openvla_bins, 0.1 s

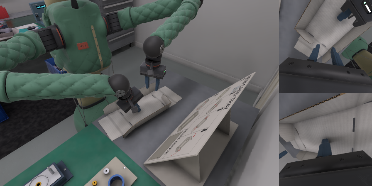R -8 78 780, 35 51 78, -71 69 -13, 0. L 63 -31 796, 3 77 64, -91 -24 33, 38. Base. Camera 585, -2 -76 -66

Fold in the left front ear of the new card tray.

128 128 128 128 128 128 1 122 119 141 128 129 127 87 128 128 128
